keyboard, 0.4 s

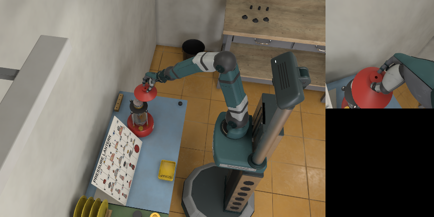R -101 1394 1143, -37 91 -19, -46 0 89, 20, tips 16 23 124, 16 70 125, 6 45 63. Base. Camera 1763, 0 81 58, 100 0 0

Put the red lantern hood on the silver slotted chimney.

> a37 f1 s23 q4 x15 thumb 1 0 0
